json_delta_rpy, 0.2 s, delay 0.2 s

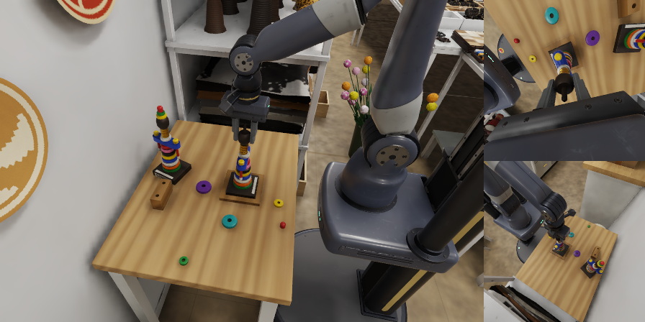R 407 -14 207, 0 -1 -100, 100 -7 0, 34. Base. Camera 310 577 677, 12 -72 -68, -98 -19 2

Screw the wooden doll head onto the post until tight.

{"arm": {"position": {"x": 0.1, "y": 0.0, "z": 0.0}, "rotation": {"roll": -0.1, "pitch": 0.2, "yaw": -23.2}, "grip": 0.22}}
